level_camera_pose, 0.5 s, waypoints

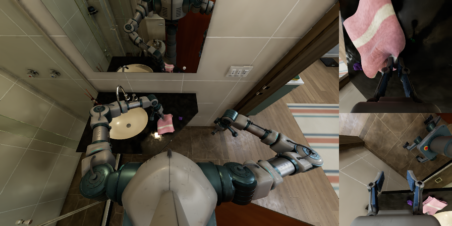R 333 780 273, 0 100 0, -73 0 -69, 58. L -67 862 420, 25 96 -11, -88 28 39, 10. Base. Head 0 62. Camera 1771, 0 88 47, 100 0 0
R583695318500600500427500431058 L483715355525596489412528539010 B500500500 E500500

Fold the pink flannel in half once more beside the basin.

R583695318501600500427500431058 L482714356532594489411534531005
